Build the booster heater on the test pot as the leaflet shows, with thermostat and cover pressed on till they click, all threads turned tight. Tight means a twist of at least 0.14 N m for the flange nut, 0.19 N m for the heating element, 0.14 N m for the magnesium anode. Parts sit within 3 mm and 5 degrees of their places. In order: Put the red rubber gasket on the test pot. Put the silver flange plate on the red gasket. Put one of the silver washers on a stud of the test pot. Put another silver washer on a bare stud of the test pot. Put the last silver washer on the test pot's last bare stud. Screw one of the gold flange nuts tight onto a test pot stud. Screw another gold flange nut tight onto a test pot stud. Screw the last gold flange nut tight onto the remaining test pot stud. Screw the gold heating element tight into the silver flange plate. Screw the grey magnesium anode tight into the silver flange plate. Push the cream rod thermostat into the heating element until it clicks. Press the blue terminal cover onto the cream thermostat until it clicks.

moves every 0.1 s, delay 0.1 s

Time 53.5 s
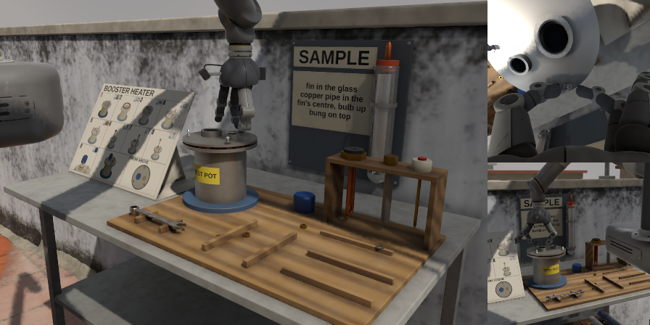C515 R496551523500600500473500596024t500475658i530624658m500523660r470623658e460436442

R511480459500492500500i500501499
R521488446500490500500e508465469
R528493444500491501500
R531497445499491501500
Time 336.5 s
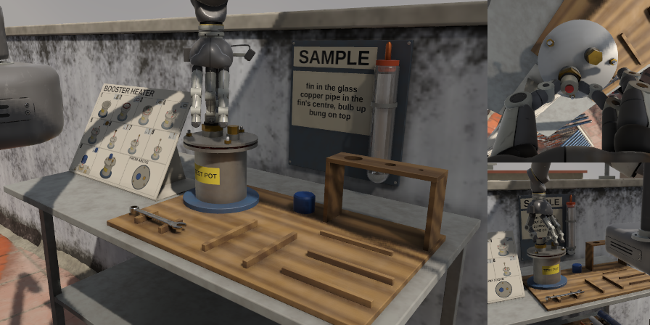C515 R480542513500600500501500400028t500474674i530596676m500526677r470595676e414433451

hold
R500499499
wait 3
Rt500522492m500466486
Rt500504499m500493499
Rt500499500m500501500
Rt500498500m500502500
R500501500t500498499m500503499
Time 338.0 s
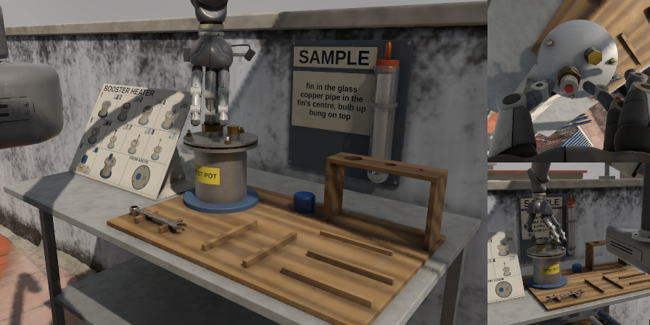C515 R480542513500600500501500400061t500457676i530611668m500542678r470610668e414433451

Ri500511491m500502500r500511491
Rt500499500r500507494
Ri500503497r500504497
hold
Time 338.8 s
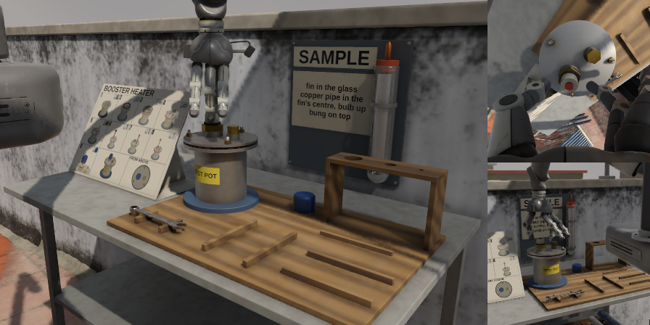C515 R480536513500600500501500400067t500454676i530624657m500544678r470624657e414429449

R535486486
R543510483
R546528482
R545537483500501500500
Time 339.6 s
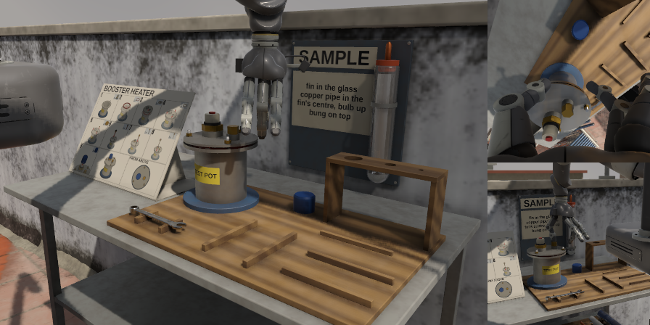C515 R514552499499600499481499402067t500454676i530624657m500544678r470624657e439445454

R533536486500543499500
R528532489500543499500
R524529491501542499500
R520526492501542499500
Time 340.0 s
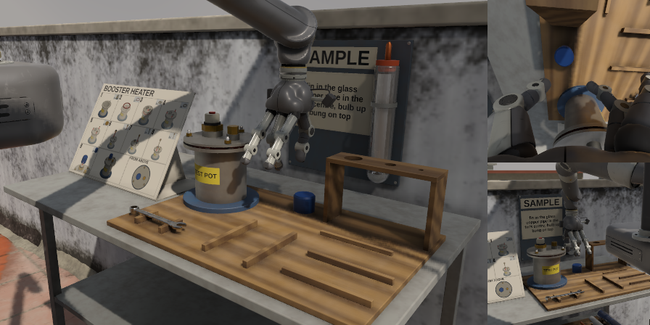C515 R528568494499600499425499433067t500454676i530624657m500544678r470624657e447461457

R515520494500537499500
R509513496500528499500
R504507498501517500500
R502502499501507500500e499506501
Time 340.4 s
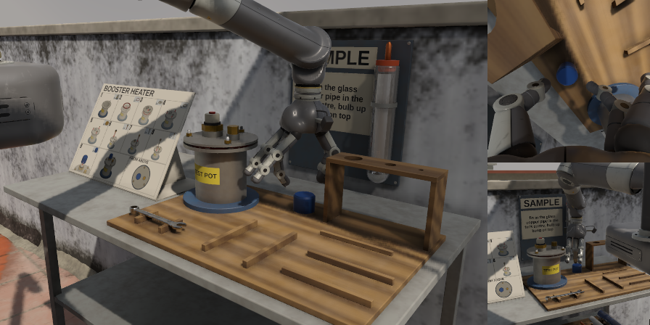C515 R534576491500600500402499478067t500454676i530624657m500544678r470624657e449469458

R501500500
hold
hold
R500507500
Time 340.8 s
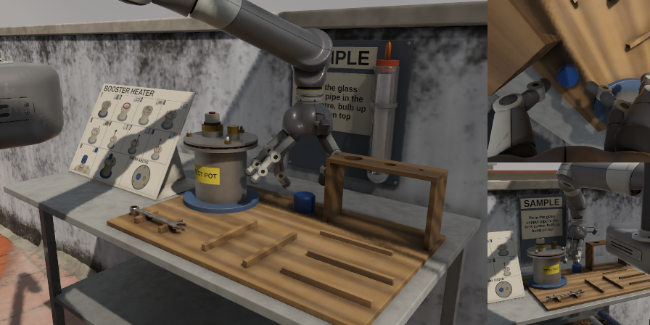C515 R534576491499600500402500481067t500454676i530624657m500544678r470624657e449470458

R500515500
R500518500499501499500
R500517500
R499516500
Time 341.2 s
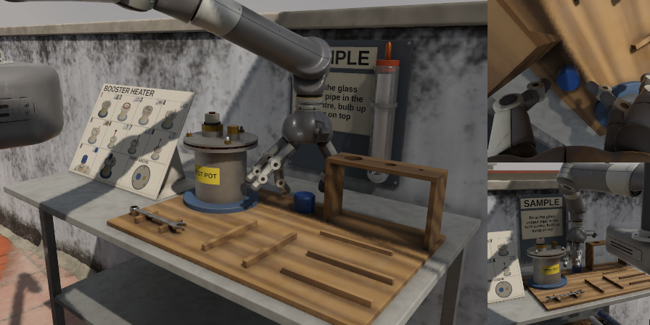C515 R534582491500600500402500482067t500454676i530624657m500544678r470624657e449475459

R500514500
R500508500
R500502500
hold
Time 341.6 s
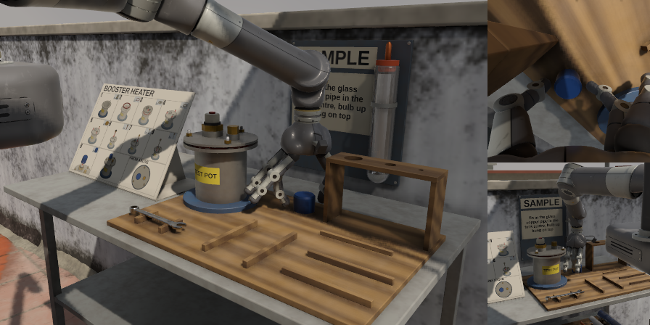C515 R534587491500600500402500482067t500454676i530624657m500544678r470624657e450477459

hold
Rt500504500m500496500
Rt500512500m500488500
Rt500512500
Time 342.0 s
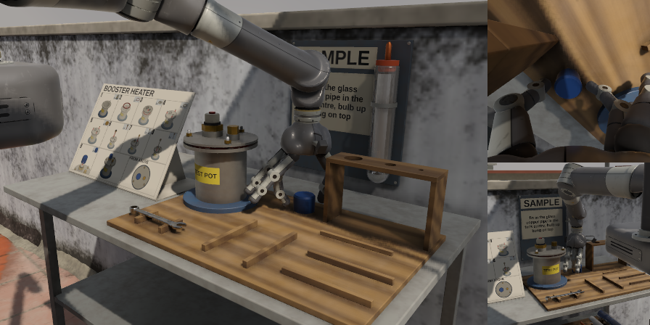C515 R534587491500600500402500482059t500457676i530624657m500540678r470624657e450477459

Rt500512500m500488500
Rt500503499i500499501m500496499r500499501
Rt500506498i500496503m500491498r500495504
Rt500510497i500494505m500484496r500493506
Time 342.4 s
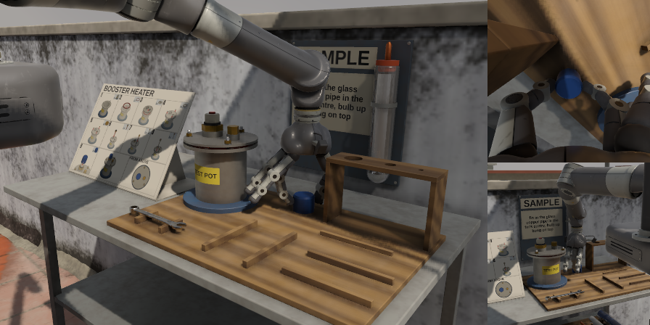C515 R534587491500600500402500482046t500464676i530623658m500533678r470623658e450477459

Rt500512497i500492506m500482495r500492506
Rt500512497i500492506m500481495r500492506
Ri500492506m500482495r500492506
Ri500492505r500492505
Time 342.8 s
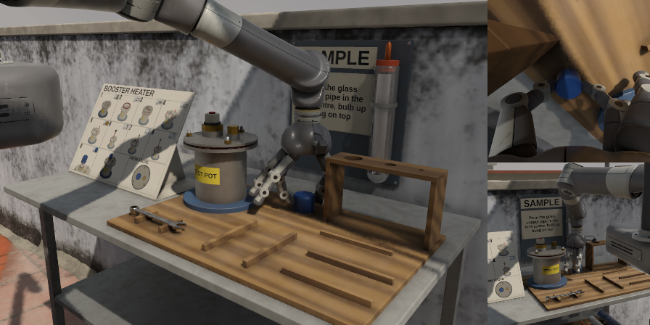C515 R534587491500600500402500482044t500465676i530614665m500532678r470613666e450477459

Ri500492505r500492505
Ri500492505r500492505
R499498499i500493504r500492505
R495489494500499500500i500493504r500492504
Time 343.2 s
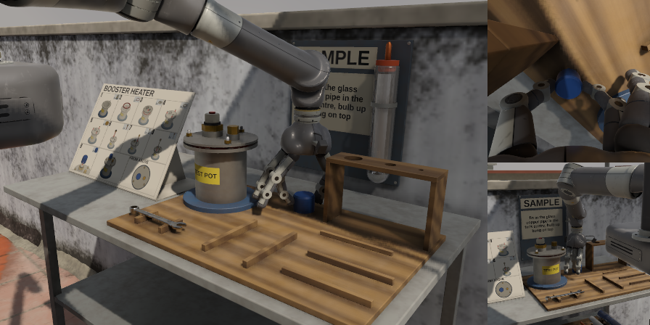C515 R534587491500600500402500482044t500465676i530604671m500532678r470603672e450477459

R488478488500497500500i500493504r500493504
R477470480500495500500i500494503r500494503
R467466474500492500500i500494503
R460463476499490500500
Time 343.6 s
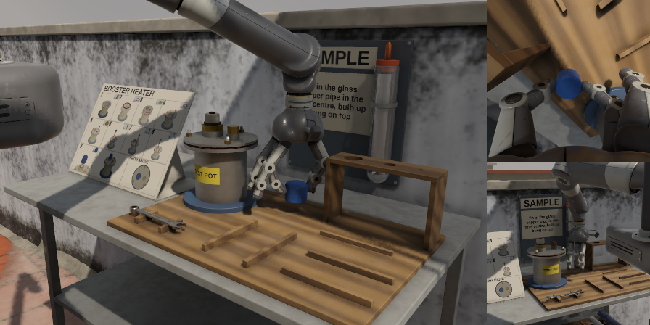C515 R525575483501600501403501474044t500465676i530596675m500532678r470596676e439461460

R458461480499489501500
R457461486499488501500
R456460491499488501500
R455460497499489501500
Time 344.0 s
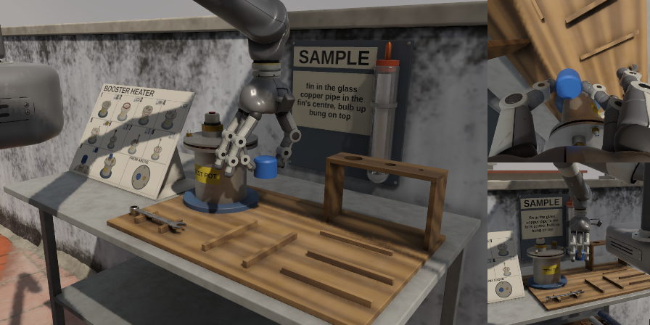C515 R506557477501600501410501457044t500465676i530594676m500532678r470595676e421441455

R456460502499491500500e459469482
R457460508498494500500
R457460514
R460462521
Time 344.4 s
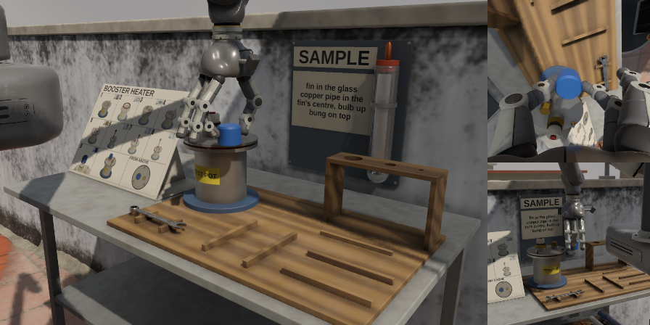C515 R486540480501600500414501449044t500465676i530594676m500532678r470595676e403428446

R464464529
R472470540
R483478549500500501500
R499491552
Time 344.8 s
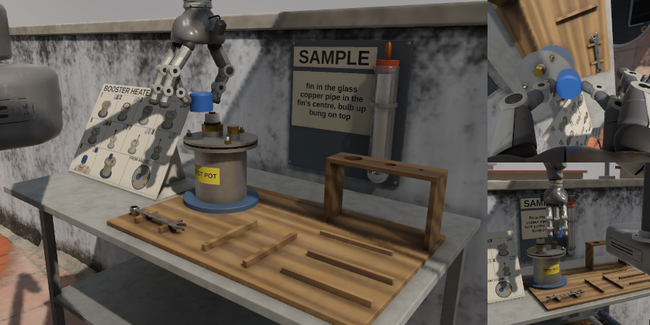C515 R474526496501600500414501449044t500465676i530594676m500532678r470595676e395427444

R513503549
R516510535
R513512520
R506507508
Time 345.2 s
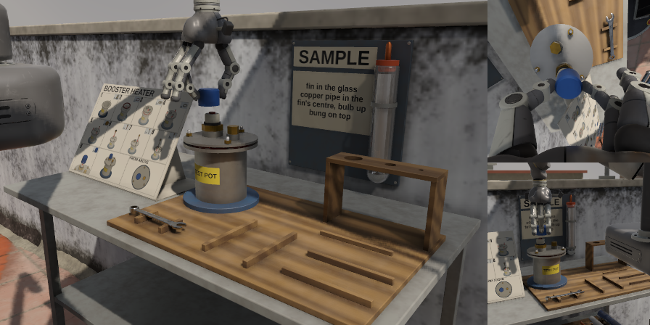C515 R479529512500600499414500449044t500465676i530594676m500532678r470595676e404436452

hold
R501500500
hold
hold
hold
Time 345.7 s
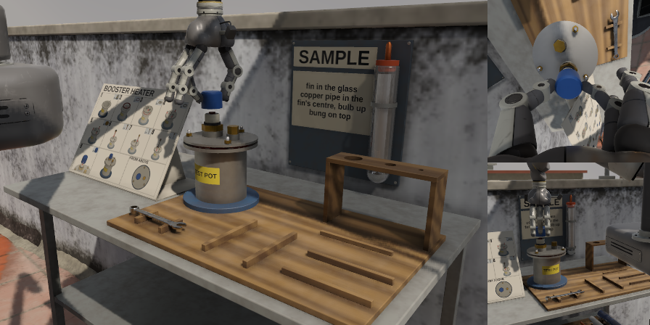C515 R480530512500600500414500449044t500465676i530594676m500532678r470595676e405437452

R500503500499500499500
R500507501
R500510501
R501512501
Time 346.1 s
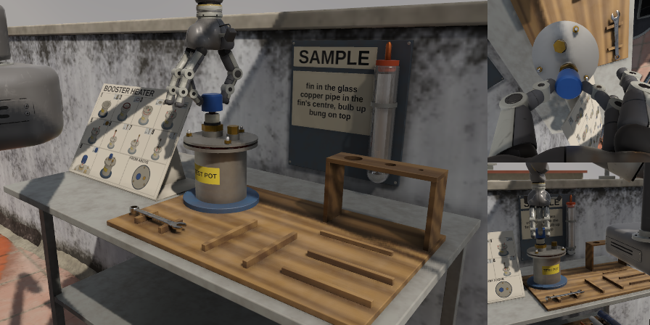C515 R480533513501600499414501449044t500465676i530594676m500532678r470595676e405439453

R501512500
R500512500
R499511499
R500510499
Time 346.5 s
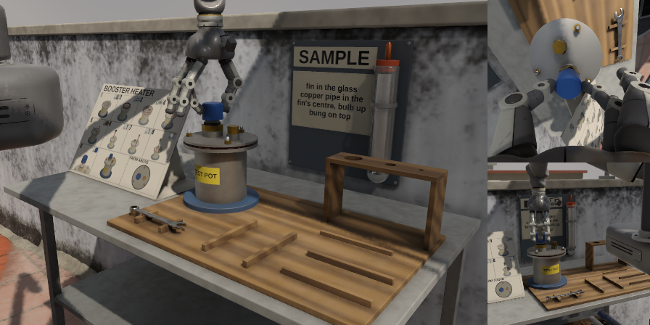C515 R480538513501600499414500449044t500465676i530594676m500532678r470595676e405441454

R500505500
hold
hold
hold
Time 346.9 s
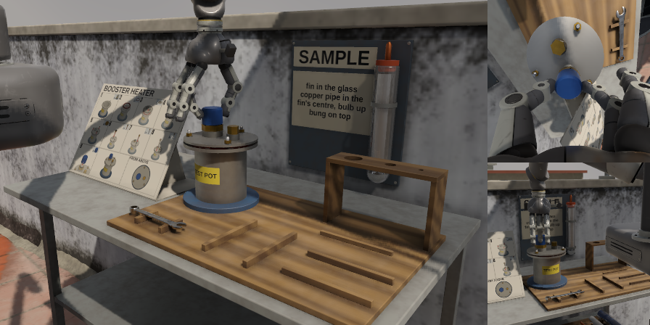C515 R480540513501600499414501449044t500465676i530594676m500532678r470595676e405442454

R501503499t500515496i500502499m500477493r500501499
R500506500t500523493i500503499m500465487r500502499
R500507500499500500500t500527491i500502499m500460483r500501499
R500509499i500500501
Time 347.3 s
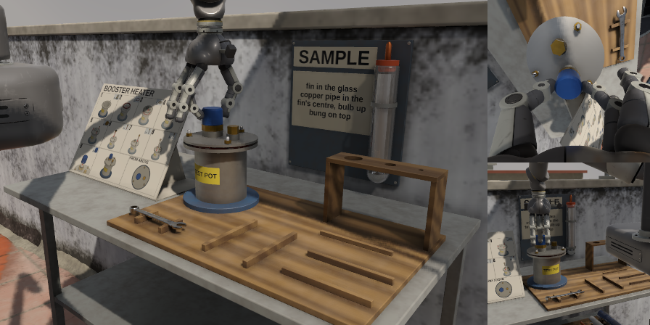C515 R480540513501600499414501449042t500466675i530597675m500532677r470596676e405443455

Rr500499500
Ri500498501
Ri500499500r500499501
hold
R500506499
R500502499
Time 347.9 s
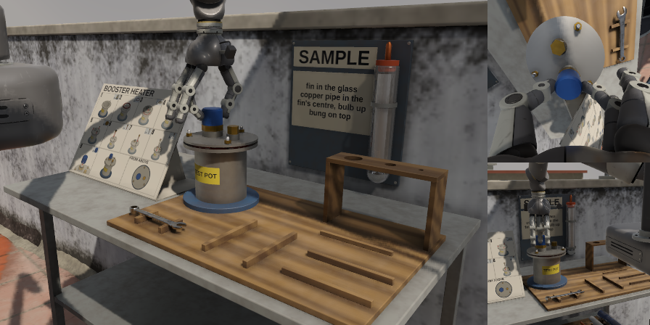C515 R480541513501600499414501449042t500466675i530595676m500531677r470595676e405443455

R500498499
R500497499
hold
hold
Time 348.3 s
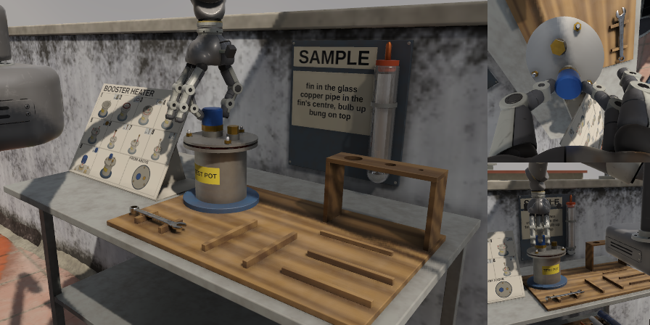C515 R480540513501600498414500449043t500465675i530595676m500532677r470595676e405442455

R500499499
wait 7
R500500499t500519494i500499500m500472490
Rt500506499i500499500m500491498
Rt500499500i500501500m500501500
Rt500498500i500501500m500502500
R500500500t500497500m500503500
Rt500496500i500501499m500504500r500502499
Rt500487500i500515492m500512500r500516492
Rt500489500i500519489r500519489
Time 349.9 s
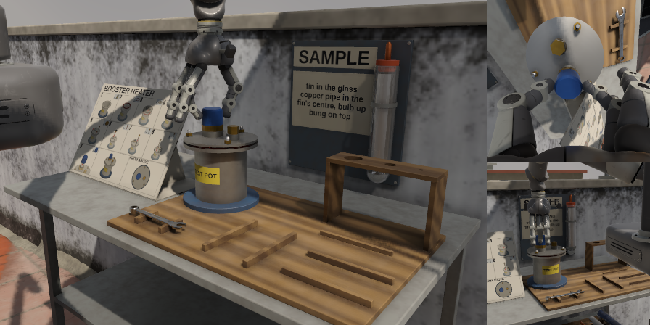C515 R480540513501600498414500449056t500459676i530600674m500538677r470600674e405443455

Rt500493500i500519488m500508501r500516490
Ri500514489r500512491
Rt500499500i500510492r500512491
Ri500507494r500509493
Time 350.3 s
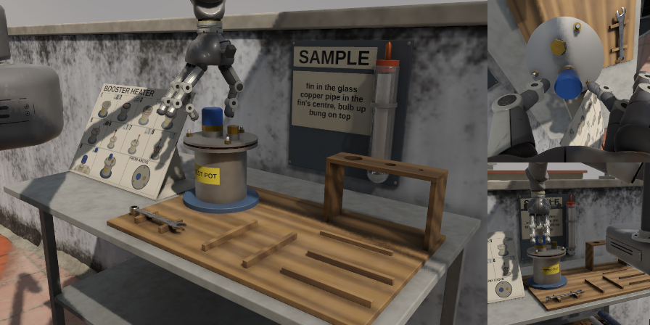C515 R480540513501600498414500449071t500452676i530621660m500547678r470619662e405443455

hold
Rr500502498
R500496499
R500484499
R500471499r500503497
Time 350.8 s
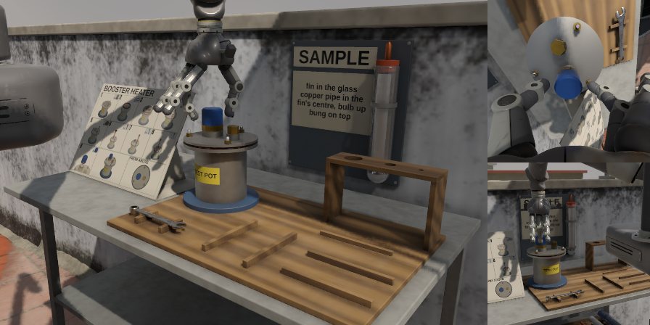C515 R480539513501600498414500449071t500452676i530624657m500547678r470622659e405441454

R497463496
R492460490
R485462481
R480468475
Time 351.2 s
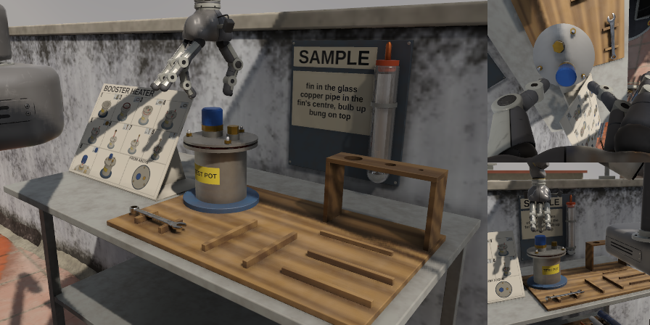C515 R477522510502600499414501449071t500452676i530624657m500547678r470622659e401430447

R482479477
R487491484
R494498493
hold
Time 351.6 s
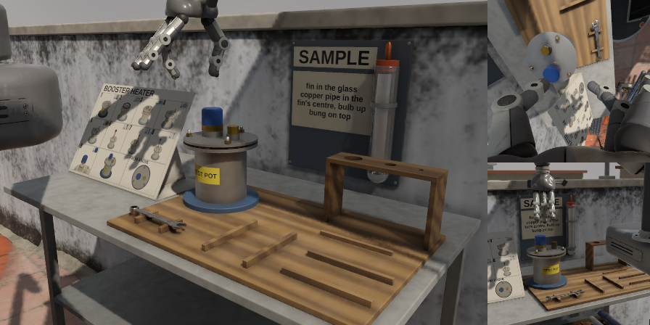C515 R470515501501600499414501449071t500452676i530624657m500547678r470622659e394424441

hold
hold
hold
hold
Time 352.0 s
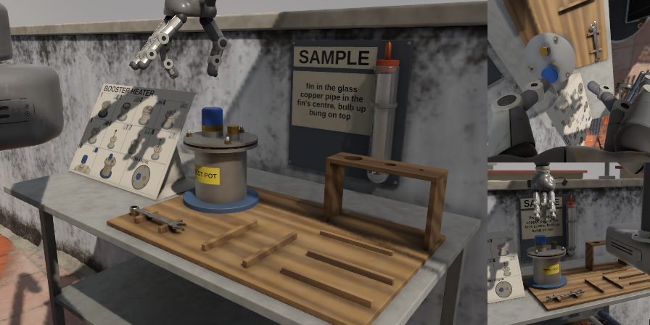C515 R470515501501600498414500449071t500452676i530624657m500547678r470622659e395424441

hold
hold
hold
hold
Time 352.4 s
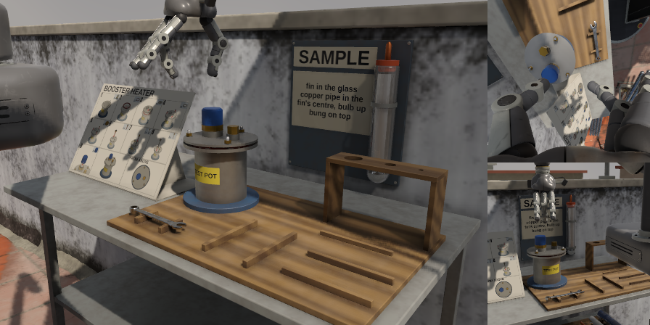C515 R470515501501600498414500449071t500452676i530624657m500547678r470622659e395424441

hold
hold
hold
hold
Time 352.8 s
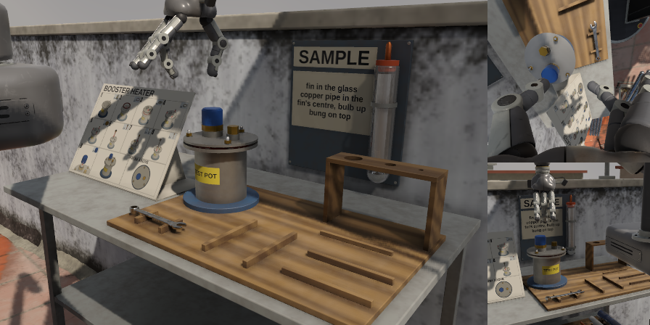C515 R470515501501600498414500449071t500452676i530624657m500547678r470622659e395424441

done
